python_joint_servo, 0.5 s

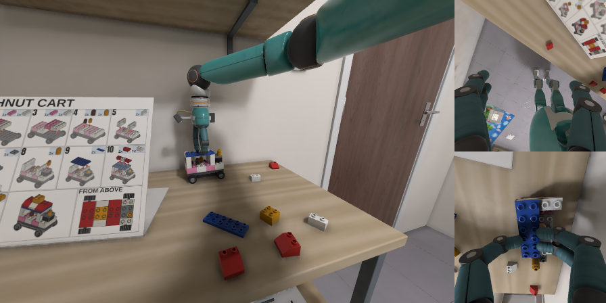R joints 92 67 -78 68 98 -82 46, 583 -369 95, -1 2 -100, 90 -43 -2, 19, tips 0 -20 129, 12 16 130, -12 17 130. L joints 111 71 -59 98 110 -111 149, 455 221 341, 0 0 -100, 0 -100 0, 126, tips 0 75 145, 12 -74 147, -12 -74 147. Torso joints 448. Base. Head -46 15. Camera 169 -66 238, 67 -69 -26, -72 -70 0
right.servo_j([1.603, 1.173, -1.355, 1.187, 1.707, -1.432, 0.803])
right.gripper.move(0.019)
right.move_thumb(0.000, -0.020, 0.129)
right.move_index(0.012, 0.016, 0.130)
right.move_middle(-0.012, 0.017, 0.130)
left.servo_j([1.945, 1.231, -1.027, 1.711, 1.920, -1.931, 2.593])
left.gripper.move(0.126)
left.move_thumb(0.000, 0.075, 0.145)
left.move_index(0.012, -0.074, 0.147)
left.move_middle(-0.012, -0.074, 0.147)
torso.move(0.448)
base.move(0.000, 0.000, 0.000)
head.move(-0.801, 0.268)

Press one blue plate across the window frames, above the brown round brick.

right.servo_j([1.586, 1.163, -1.354, 1.161, 1.718, -1.425, 0.780])
right.gripper.move(0.004)
right.move_thumb(0.000, -0.011, 0.126)
right.move_index(0.012, 0.010, 0.128)
right.move_middle(-0.012, 0.010, 0.128)
left.servo_j([1.951, 1.226, -1.027, 1.705, 1.919, -1.935, 2.593])
torso.move(0.447)
head.move(-0.799, 0.269)
